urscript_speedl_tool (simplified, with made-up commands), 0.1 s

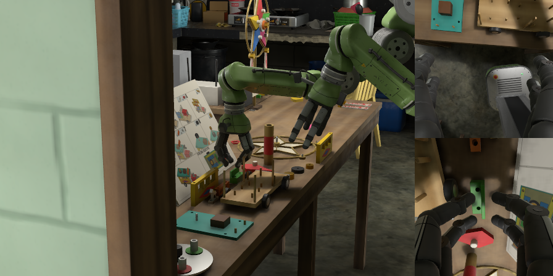R 76 617 1928, 0 100 0, -90 0 43, 21, tips 18 -18 147, 18 18 147, -18 18 147, -18 -18 147. L 245 454 1632, -35 93 9, 36 5 93, 126, tips 18 74 147, 18 -74 147, -18 -74 147, -18 74 147. Base. Camera 677, 0 27 96, 100 1 0

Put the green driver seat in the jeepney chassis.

right: speedl(in_tool([-0.006, -0.007, 0.069, 0.00, 0.00, 0.00]), a=5)
right: rq_move(230)
right: set_thumb([0.000, 0.024, 0.000])
right: set_index([0.000, -0.031, 0.000])
right: set_middle([0.000, -0.031, 0.000])
right: set_ring([0.000, 0.021, 0.000])
left: speedl(in_tool([0.000, 0.000, 0.000, 0.00, 0.00, 0.00]), a=5)
left: rq_move(0)
left: set_thumb([0.000, 0.000, 0.000])
left: set_index([0.000, 0.000, 0.000])
left: set_middle([0.000, 0.000, 0.000])
left: set_ring([0.000, 0.000, 0.000])
set_base([0.000, 0.000, 0.00])
